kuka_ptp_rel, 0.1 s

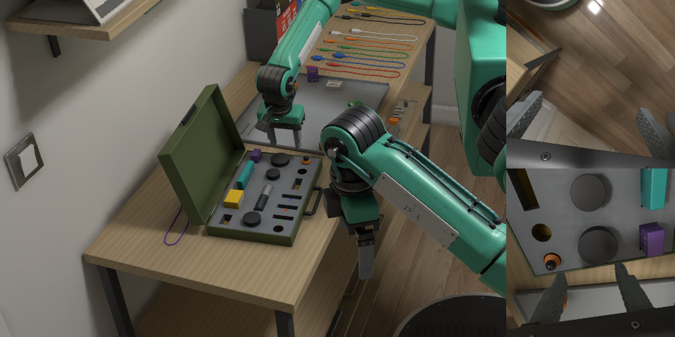R joints 93 34 -110 103 -94 82 -11, 553 -171 84, -3 -18 -98, 99 -16 0, 56. L joints 111 96 -82 125 106 -115 49, 342 491 343, -1 0 -100, -30 95 0, 110. Torso joints 658. Base. Camera 295 1333 1118, 18 -79 -59, -98 -16 -10

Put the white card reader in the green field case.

R: PTP_REL {A1 0.56, A2 2.58, A3 -1.29, A4 1.39, A5 -1.13, A6 1.55, A7 -0.84}
